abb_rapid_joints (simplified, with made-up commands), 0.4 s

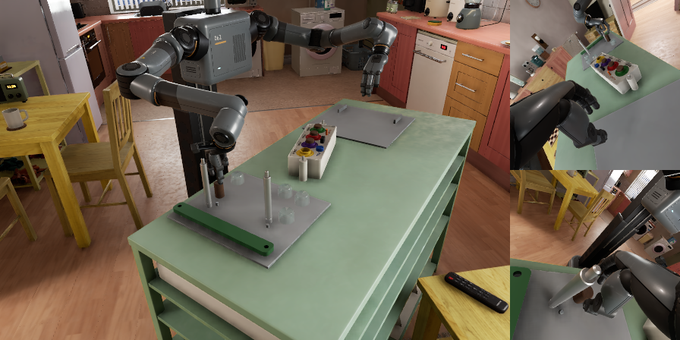R joints 34 77 -40 90 110 -107 -130, 434 -427 951, 0 0 -100, -87 50 0, 41, tips 16 18 124, 26 76 125, 6 76 125, -13 41 66. L joints 42 59 -24 90 99 -85 -52, 595 265 1050, 0 0 -100, -17 98 0, 43, tips 16 -17 124, 26 -76 125, 6 -76 124, -13 -40 66. Torso joints 722. Base. Camera 1159 -1085 1512, -57 66 -49, 77 63 -5
T_ROB_R: MoveAbsJ [33.9,77.3,-40.3,90.5,109.9,-107.0,-129.9], v10, fine, tool0;
T_ROB_R: g_MoveTo 41.3;
T_ROB_R: Set_thumb [16.3,18.1,123.5];
T_ROB_R: Set_index [26.2,75.7,124.9];
T_ROB_R: Set_middle [5.6,76.0,124.6];
T_ROB_R: Set_ring [-13.1,40.5,66.4];
T_ROB_L: MoveAbsJ [41.8,59.0,-24.1,89.7,99.1,-84.6,-51.5], v10, fine, tool0;
T_ROB_L: g_MoveTo 42.8;
T_ROB_L: Set_thumb [16.2,-16.8,123.7];
T_ROB_L: Set_index [26.2,-76.1,124.9];
T_ROB_L: Set_middle [5.6,-76.1,124.4];
T_ROB_L: Set_ring [-13.1,-39.9,66.4];
Set_torso [721.7];
Set_base [0.0,0.0,0.0];

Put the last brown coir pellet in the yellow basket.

T_ROB_R: MoveAbsJ [33.3,75.7,-41.1,89.3,108.2,-105.9,-130.6], v50, fine, tool0;
T_ROB_R: g_MoveTo 31.3;
T_ROB_R: Set_thumb [17.4,26.5,122.5];
T_ROB_R: Set_index [26.1,71.0,123.9];
T_ROB_R: Set_middle [5.6,72.5,123.6];
T_ROB_R: Set_ring [-13.1,40.5,64.5];
T_ROB_L: g_MoveTo 43.1;
T_ROB_L: Set_thumb [16.3,-16.9,123.7];
T_ROB_L: Set_index [26.5,-76.1,124.9];
T_ROB_L: Set_ring [-13.3,-40.1,65.7];
